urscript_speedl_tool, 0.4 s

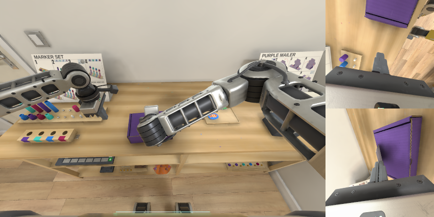R -43 385 291, -8 68 73, 8 73 -68, 0. L -260 387 294, 0 100 2, 11 2 -99, 0. Base. Head 0 49. Camera 1339, 0 75 66, 100 0 0

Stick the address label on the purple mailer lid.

speedl(in_tool([0.001, 0.080, 0.025, 0.00, 0.00, 0.00]), a=5) # right
rq_move(255) # right
speedl(in_tool([0.000, 0.000, 0.000, 0.00, 0.00, 0.00]), a=5) # left
rq_move(255) # left
set_base([0.000, 0.000, 0.000])
set_head([0.00, 0.00])
